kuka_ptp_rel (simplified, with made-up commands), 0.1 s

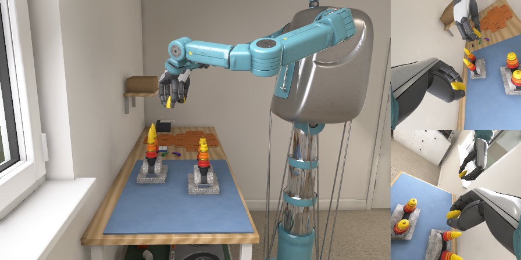R joints 67 23 -67 75 78 -61 -21, 536 -51 394, 0 0 -100, 43 90 0, 17, tips 16 31 124, 24 63 125, 6 62 125. L joints 66 28 -59 67 78 -64 -25, 581 145 404, -1 1 -100, -58 81 1, 16, tips 15 -28 124, 25 -59 125, 6 -59 125. Torso joints 554. Base. Camera 514 1286 573, -3 -97 -23, -100 2 1

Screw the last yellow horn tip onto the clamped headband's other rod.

R: PTP_REL {A1 -1.85, A2 0.34, A3 -0.23, A4 0.61, A5 1.00, A6 0.42, A7 -3.92}
R: GRIP(2.2)
L: GRIP(1.1)
